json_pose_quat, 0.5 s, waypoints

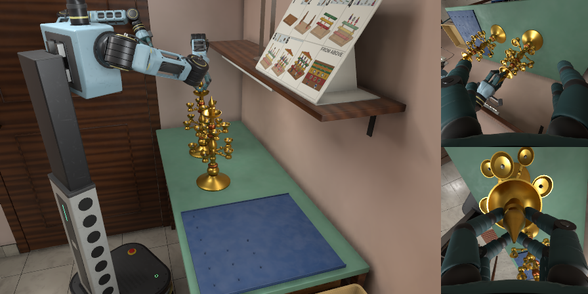R 544 -67 354, 0 0 -100, 65 -76 0, 22, tips 18 -19 130, 19 19 131, -19 5 126, -19 -5 126. L 461 202 485, -2 -59 -81, 56 66 -50, 112, tips 19 66 131, 19 -66 131, -19 -66 131, -19 66 131. Base. Camera -424 -1176 782, 63 63 -45, 71 -71 -1
{"right": {"position": [0.544, -0.067, 0.354], "rotation": [0.001, 0.937, 0.349, 0.002], "gripper": 0.022, "thumb": [0.018, -0.019, 0.130], "index": [0.019, 0.019, 0.131], "middle": [-0.019, 0.005, 0.126], "ring": [-0.019, -0.005, 0.126]}, "left": {"position": [0.461, 0.202, 0.485], "rotation": [0.084, 0.280, 0.908, -0.300], "gripper": 0.112, "thumb": [0.019, 0.066, 0.131], "index": [0.019, -0.066, 0.131], "middle": [-0.019, -0.066, 0.131], "ring": [-0.019, 0.066, 0.131]}, "base": [0.000, 0.000, 0.000]}

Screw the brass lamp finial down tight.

{"right": {"position": [0.539, -0.058, 0.355], "rotation": [-0.001, 0.996, 0.084, 0.000], "gripper": 0.007, "thumb": [0.019, 0.001, 0.122], "index": [0.019, -0.011, 0.116], "middle": [-0.019, -0.007, 0.118], "ring": [-0.019, 0.008, 0.119]}, "left": {"position": [0.460, 0.201, 0.485], "rotation": [0.084, 0.280, 0.908, -0.299]}}
